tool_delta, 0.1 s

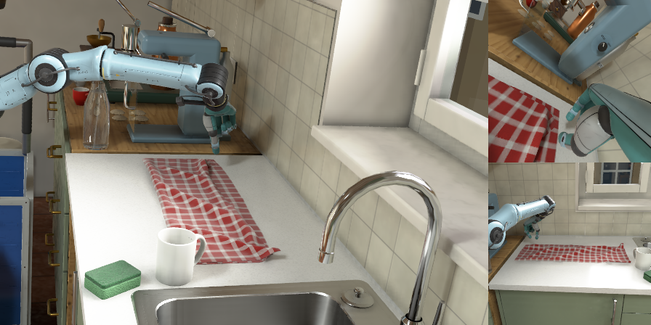R -10 644 1905, 20 98 3, -1 -3 100, 14, tips 18 33 148, 18 78 149, 7 51 88, -12 48 79, -25 46 71. Camera 711, 4 34 94, 99 -11 0

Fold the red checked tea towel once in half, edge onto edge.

R499497507495494477501t500500500i500500500m500500500r500500500l499500500
